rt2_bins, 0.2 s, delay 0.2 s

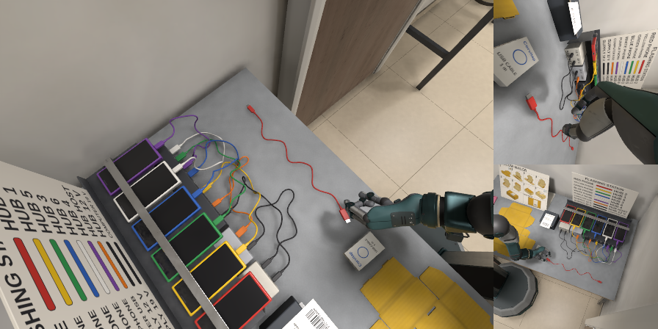R 436 258 106, 64 -12 -76, 25 97 6, 14, tips 15 27 125, 16 67 126, 6 43 75. Base. Camera 497 501 719, 27 -16 -95, -64 -77 -5

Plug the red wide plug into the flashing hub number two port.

0 127 129 126 127 128 128 219 128 128 128 128 128 128 128 128 128 128 128 128
